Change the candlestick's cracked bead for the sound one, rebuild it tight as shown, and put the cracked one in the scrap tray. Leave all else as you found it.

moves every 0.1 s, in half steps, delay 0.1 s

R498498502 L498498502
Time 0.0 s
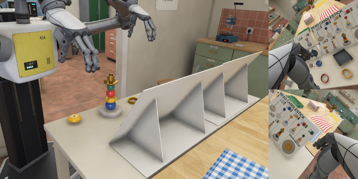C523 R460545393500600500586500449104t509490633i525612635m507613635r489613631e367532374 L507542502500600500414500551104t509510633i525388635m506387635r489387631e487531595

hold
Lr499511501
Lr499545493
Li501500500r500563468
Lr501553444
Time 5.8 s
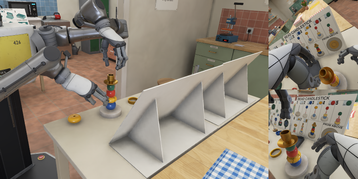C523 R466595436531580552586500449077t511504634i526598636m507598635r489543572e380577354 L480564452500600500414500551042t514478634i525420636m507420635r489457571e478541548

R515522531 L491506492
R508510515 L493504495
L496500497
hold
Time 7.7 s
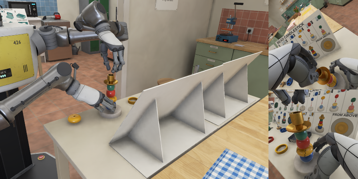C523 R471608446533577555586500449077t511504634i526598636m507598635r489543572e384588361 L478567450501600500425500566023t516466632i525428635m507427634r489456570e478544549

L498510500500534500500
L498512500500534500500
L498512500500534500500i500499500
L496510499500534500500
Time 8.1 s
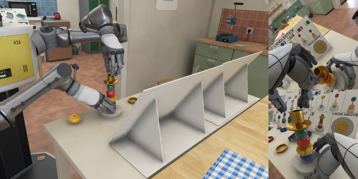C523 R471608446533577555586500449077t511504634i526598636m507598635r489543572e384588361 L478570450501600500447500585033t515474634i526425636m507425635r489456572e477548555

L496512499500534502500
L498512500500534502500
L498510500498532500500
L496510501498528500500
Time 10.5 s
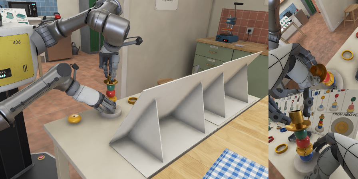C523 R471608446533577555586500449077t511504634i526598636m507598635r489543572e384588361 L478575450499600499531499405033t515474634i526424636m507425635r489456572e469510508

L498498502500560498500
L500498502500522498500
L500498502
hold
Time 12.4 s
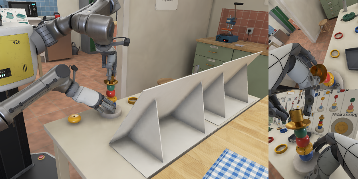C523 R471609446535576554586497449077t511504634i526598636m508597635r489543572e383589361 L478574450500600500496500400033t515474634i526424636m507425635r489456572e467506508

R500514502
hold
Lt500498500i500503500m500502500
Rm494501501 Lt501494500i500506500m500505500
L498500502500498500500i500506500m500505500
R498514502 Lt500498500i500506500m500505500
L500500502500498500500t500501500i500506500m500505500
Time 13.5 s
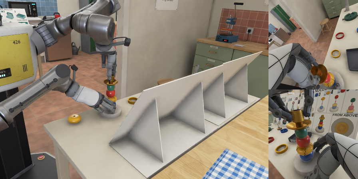C523 R471609446535576555586497449077t511504634i526598636m506597635r489543572e383589361 L478574450500600500499500400023t515473635i526433636m507435636r489456572e467506508

R498514500 L500498500500496500500t501486496i499509497m500505497r500500497
L500500500500496500500t502481495i498511497m500507496
L500500500500494500500t502482496r500500497
R498512500 L500498500500486500500t501482496i498510497r500500497
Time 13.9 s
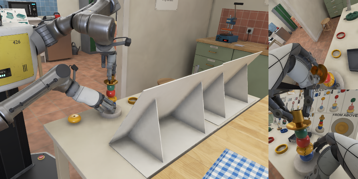C523 R471609446535576555586497449077t511504634i526598636m506597635r489543572e383589361 L478575450500600500501500400020t515471634i526434636m507436635r489456569e467506507

Rm495502502 L500498500500470500500t501483496r500500497
L498498502500452500500t501482495i498511497m499507497r500500497e496500489
Rm496501501 L498500502500426500500t502479494i498512496m499508496r500499497
Rm496502501 L498500502500406500500t502477493i497513496m500509496r500499497e500502500
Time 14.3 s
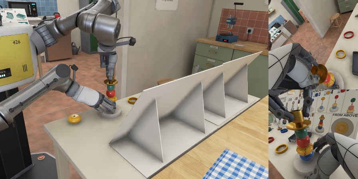C523 R471609446535576555586497449077t511504634i526598636m506597636r489543572e383589361 L478574450500600500522500403019t515471635i526434636m507436635r489456566e466506507

L500500500500396500500t502476492i497513495r500499497
L500498502498394500500t502476492r500499497e508498528
L500500502498394502500t502476492
R498514502 L500500502498394502500t502476492r500499498e515508567
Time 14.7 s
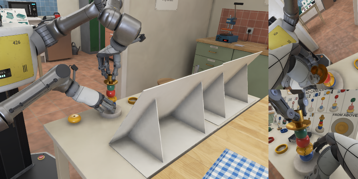C523 R471609446535576555586497449077t511504634i526598636m507597636r489543572e383589361 L477574450501600500582499443019t515471634i526435636m507437635r489455562e467505510

L500500502498392502500t502475492r500499499e527532594
Rm496502501 L499500504498394502500t502475493e530550612
L499498504498394502500t502475492e518542614
L497498504498394500500t502475492
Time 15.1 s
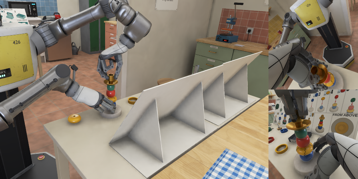C523 R471609446535576555586497449077t511504634i526598636m507598635r489543572e383589361 L478574449501600501596499527019t515471634i526435635m507437635r489454560e472511534

Rm495502501 L497498504498394500500t502475492
L498500502498394500500t502475492e463456579
L498500502496392499500t502475492
L498500502496396499500t502475492e439418537
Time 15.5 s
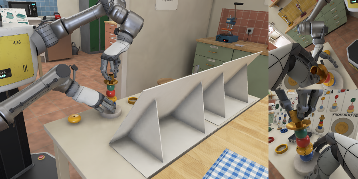C523 R471609446535576555586497449077t511504634i526598636m507598635r489543572e383589361 L478574449501600502548498588019t515471634i526435636m507436635r489454560e464503551

L496500501496412499500t502475492
R498516498 L494500499498428500500t502476492m499509496
L494500499498436498500t502476492
Rm496502501 L496498501500446498500t502475492e424406435
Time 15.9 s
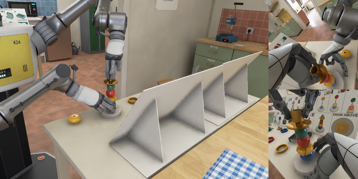C523 R471609446535576555586497449077t511504634i526598636m507598635r489543572e383589361 L479574449500600500488500599019t515471634i526435635m507437635r489454560e449481546

L494498501500458500500t502475492m500508497e467464476
R500514500 L494500501500468500500t502476493e506508511
L496500501500470498500t502476493
L496500499498470498500t502476493e530534525
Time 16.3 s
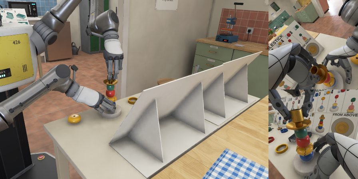C523 R471609446535576555586497449077t511504634i526598636m507597635r489543572e383589361 L479574450500600501459499591019t515470634i526434636m507436635r489454560e446479546

L494500497498470500500t502476493m499509496e531534521
L496498497498466500500t502476492e528532513
R498512498 L496500497500440500500t502476492e535536498
Rm495502502 L496500497500412500500t502476492e536530467
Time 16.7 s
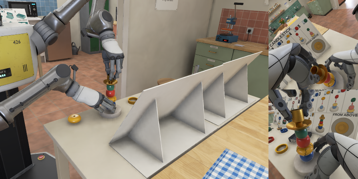C523 R471609446535576554586497449077t511504634i526598636m507598635r489543572e383589361 L479574450500600500436500577019t515470634i526434636m506436635r489454560e452486549

Rm495502502 L496498497500398500500t502476492
L496498497500396498500t502476492
Rm495503502 L496498497502394498500t502476492e475462380
L498498498502394498500t501476492
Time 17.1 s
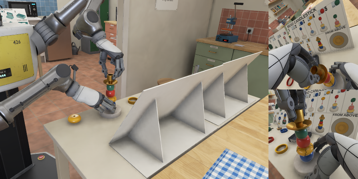C523 R471609446535576555586497449077t511504634i526598636m507597635r489543572e383589361 L479574450500600499403500522019t515470634i526434636m506437635r489454560e453484537

L498498500502394498500t501476492e467476379
L498498500502394498500t501476493
L498498500502394498500t501476493
L498500500502394500500t501476493m500508497e485512406
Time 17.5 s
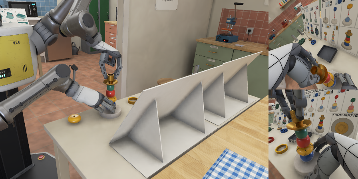C523 R471609446535576555586497449078t511504634i526598636m507598636r489543572e383589361 L478574450500600499421500438019t515471634i526435636m506437635r489454560e446479509

L498500500502394500500t501475492
L498500500502394500500t501475492e494524426
L500500502504394501500t501476492m500508496e459510406
L500500502502400502500t501476492e422502382
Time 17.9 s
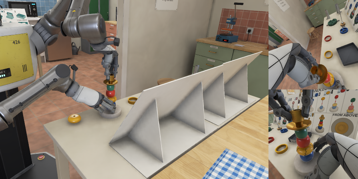C523 R471609446535576555586497449078t511504634i526598636m507598636r489543572e383589361 L478574450500600499488500401019t515471634i526435635m506437635r489454560e441482492

Rm495502501 L498498500500434500500t501475492i498512496e437506413
L500498500500474498500t501475492m500507497
Lt501476493
R500514502 Lt501476493
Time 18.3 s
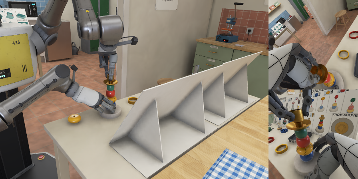C523 R471609446535576555586497449078t511504634i526598636m507598636r489543572e383589361 L477574450501600500528500404019t515470634i527435636m507436635r489454560e433482481

Lt501480494i498510496m500506497
Rm495501500 L502498502500502500500t500492498i499504499m500503499
L502498500500506500500t500501500i500499500m499500500
L502498500500508500500m500499500
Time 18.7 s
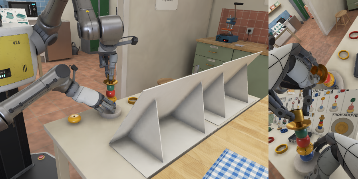C523 R471609446535576555586497449078t511504634i526598636m507599635r489543572e383589361 L477574450501600500527500404020t515471634i527434636m507436635r489454560e433482481

Rm494500501 L502500500500514500500t500501500i500499500e511502508
R500514500 L502500502500548500500m500499500e526494537
L502500502500586500500t500502500i500498500m500498500e518480554
R498516502 L500498502500604500500t499505499i499492499m500492499r500501503
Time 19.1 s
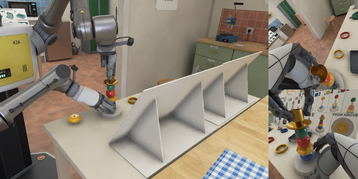C523 R471609446535576555586497449078t511504634i526598636m507598635r489543572e383589361 L478574450500600500491500400024t515473634i527432636m506433635r489454560e435479488

Rm495500502 L498498500500610500500i499491499m500489499r500502506
L498498500500610500500t500502500i499494500m500493500r500503507
R500514500 L500500502500610500500t500499501r500502507e532486599
L500502502498610500500t500497500e570514627
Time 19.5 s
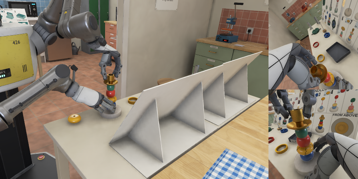C523 R471609446535576555586497449078t511504634i526598636m507599635r489543572e383589361 L478574450500600501421501439037t514477634i526424636m506424635r489457568e437473504

Rm495498501 L499502504498610500500t500498500i500501500r500500503e586540644
L499500504498608500500
L500500502498608502500r500500501
L498500500498610502500e549562632
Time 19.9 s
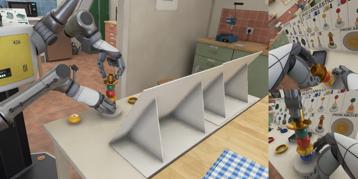C523 R471609446535576554586497449077t511504634i526598636m507598635r489543572e383589361 L478574450501600501401500515034t514475634i526424636m506424635r489457571e451481533

R498512502 L500502502498610502500e544574625
L501502504498608502500
L501500504500604502500
L502498502500594502500
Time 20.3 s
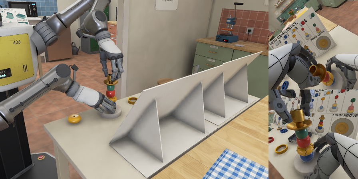C523 R471609446535576554586497449078t511504634i526598636m506598635r489543572e383589361 L478574450501600502442499582034t514475634i526424636m506424635r489457571e456493554

L502498500498580502500
Rm496499501 L502500498498574502500e524540512
L500500498500576502500e549578512
L500502500500580502500e560600504
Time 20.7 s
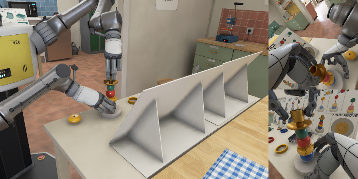C523 R471609446535576554586497449078t511504634i526598636m506598635r489543572e383589361 L478574450502600501498499600034t514475634i526424636m506424635r489457571e461501558

Rm497498501 L500500500502586502500
L498500500502596502500
L494498497501606504500
L496500499503610505500
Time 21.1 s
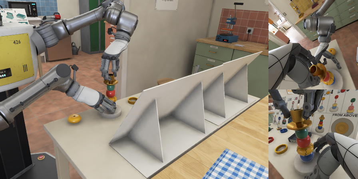C523 R471609446535576554586497449077t511504634i526598636m506598635r489543572e383588361 L478574450503600500555499584034t514475634i526424636m506424635r489457571e469513554

L496500499504612503500e534542394
L496500497504610503500
L496500497504610501500e515524385
L496502499506610501500e504512389
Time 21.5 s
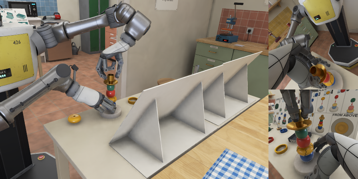C523 R471609446535576554586497449077t511504634i526598636m507598635r489543572e384589361 L478574450501600498599499517034t514475634i526424636m506424635r489457571e476523535

L496500499506610499500e496506398
L498500500504610499500e489490409
L498500500504610499500e471446420
L498498500505610497500e457418430
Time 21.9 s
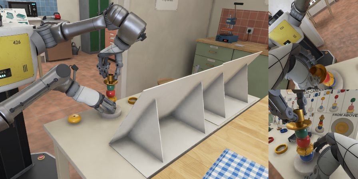C523 R471609446535576554586497449077t511504634i526598636m507598635r489543572e384589361 L478574450500600498580499440034t514475634i526424636m506424635r489457571e476523517

L498496500505610497500e456420448
L498496502505610497500e461434465
L500498502505596497500e478462488
L500498502502556498500
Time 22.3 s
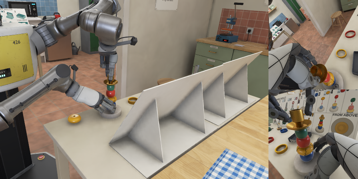C523 R471609446535576555586497449078t511504634i526598636m507599635r489543572e383589361 L478574450500600500504500400034t514475634i526424636m506424635r489457571e466506507

R500514502
L500500502
R498514502
Rm497498502 L500500502t500498500i500503500m500502500
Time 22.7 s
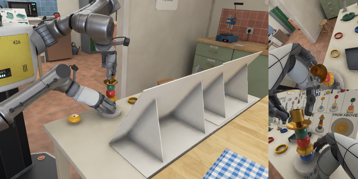C523 R471609446535576555586497449077t511504634i526598636m507598635r489543572e383589361 L478574450500600500496500400034t514475634i526424636m506424635r489457571e466506507

L500502502500498498500t501495500i500506500m500504500
L501502504m500504500
Rm496498501 L500500502500498500500t501496500i500506500m500504500
L500500502500496500500t500501500i500506500m500504500
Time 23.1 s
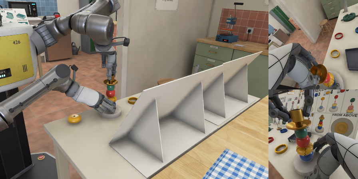C523 R471609446535576554586497449077t511504634i526598636m507598636r489543572e383589361 L478574450501600500497500400026t515471634i526431636m506429635r489457571e467506508

Li500506500m500504500
R498512502 L500500502500498500500i500501499m500504500
L500500502500498500500m500504500
Rm495498501 L500500500500496500500m500504500
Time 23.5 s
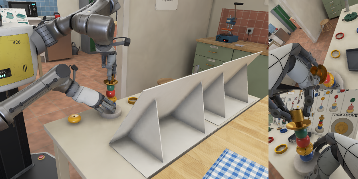C523 R471609446535576554586497449077t511504634i526598636m507598636r489543572e383589361 L478574450501600500499500400024t515473634i526433636m506433635r489457571e467506507

Lm500502500
L498498500500496500500t501493499i499502500m500501499
L498498500500492500500t501488498i499505499m500504498r500499497
L500500500500476500500t501484496i499507498m500506497r500500497
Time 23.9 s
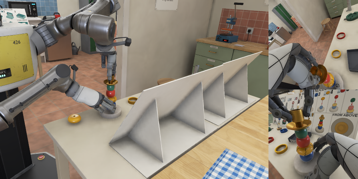C523 R471609446535576555586497449078t511504634i526598636m507598636r489543572e383589361 L478574450501600500503500400022t515471634i526433635m506434635r489457570e466506507

L500500502500440500500t501486496i499507498m500507497r500500497e498500489
L498500502498408500500t501485496i498508498m500508497r500500497
L498498502498394500500t501485496r500500497e502502502
L500498502498390502500t501485497r500500497
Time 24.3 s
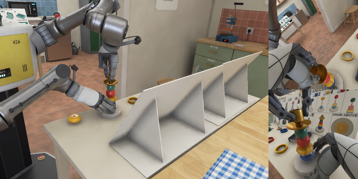C523 R471609446535576555586497449077t511504634i526598636m507598635r489543572e383589361 L478575450501600500558499419020t515471634i525434635m507435635r489456566e466505507

L500498500498390502500t501485497i499507498r500499497e505496531
L500500502500390500500t501485497r500499497
R498512502m495498501 L500500502500390500500t501485496r500499497e523522581
Rm495497500 L500500502498390502500t501485496r500499498e535550609
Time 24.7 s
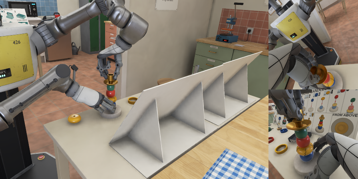C523 R471609446535576555586497449078t511504634i526598636m507598636r489543572e383589361 L477574449502600501597498476020t515471635i526434635m507435635r489456563e467504513

L502500502496390501500t501484496m500506498e529554620
R498514502 L502500502496390501500t501484496r500498499e513540618
L500498502496388499500t501485496
R496512501 L500500502498388500500t501485496m499507497
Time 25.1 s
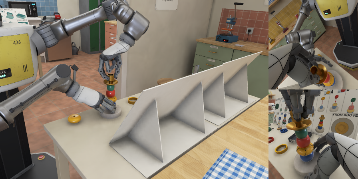C523 R471609446535576555586497449077t511504634i526598636m507598635r489543572e383589361 L478574449501600501584498554020t515470634i526434635m507435635r489454561e472512537

L500500502496390499500t501485496
L500500502496396499500t501486496e452438557
L500500502496408499500t500486496
Rm496497502 L498500502496420497500t500486496
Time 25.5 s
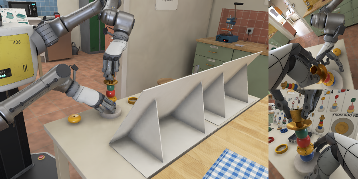C523 R471609446535576555586497449078t511504634i526598636m506598635r489543572e383589361 L478574449500600501521499598020t515470634i526433636m506435635r489453560e464503553

R498514500 L498500500498428498500t500486496i498509497e440414480
L496498501498434498500t500486496e452430474
L496500501498438498500t500486497e483478493
Rm497497501 L496500501498440500500t500486497e515520509
